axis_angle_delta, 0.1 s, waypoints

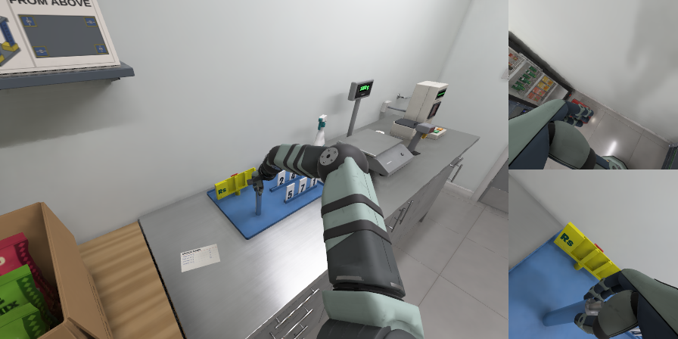R 564 -570 1038, -2 0 -100, 91 -41 -2, 18, tips 13 23 104, 18 53 105, 3 54 105, -10 48 102. L 202 474 1460, 36 5 -93, 83 -47 30, 81, tips 13 10 103, 18 -89 104, 3 -89 105, -11 -90 102. Base. Head -47 33. Camera 115 -67 1575, 57 -61 -54, -73 -68 0

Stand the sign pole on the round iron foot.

right position: 0.0 0.0 0.1; rotation: 0.86 -0.49 -0.15 0.5; gripper: 0.3; thumb: 0.2 1.7 -0.5; index: -0.1 -1.1 -0.4; middle: 0.0 -0.6 -0.2
left position: 0.0 -0.1 -0.1; rotation: -0.54 0.47 0.70 0.2
base: 0.0 -0.1 0.0
